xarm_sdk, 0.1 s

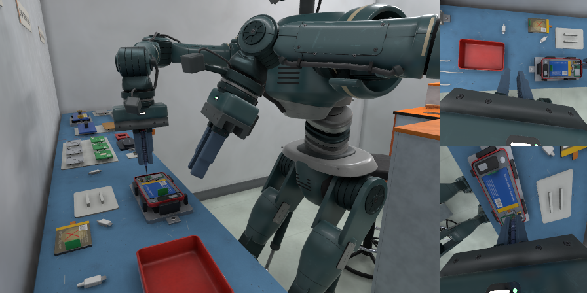R 473 -5 85, -1 0 -100, 100 -9 -1, 9. L 438 233 135, 49 -11 -87, -20 -98 1, 16. Base. Camera 592 629 290, -42 -86 -28, -90 44 -2
right.set_servo_cartesian([472.7, -5.0, 85.4, -179.4, 0.3, 84.9])
right.set_gripper_position(69)
left.set_servo_cartesian([437.9, 232.6, 135.3, 179.2, -30.0, -11.4])
left.set_gripper_position(121)
base.move(0.0, 0.0, 0.0)

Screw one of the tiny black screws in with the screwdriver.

right.set_servo_cartesian([472.6, -5.0, 86.7, -179.4, 0.3, 85.1])
right.set_gripper_position(0)
left.set_servo_cartesian([437.9, 232.5, 135.2, 179.2, -30.0, -11.4])
base.move(-0.1, 0.0, 0.0)
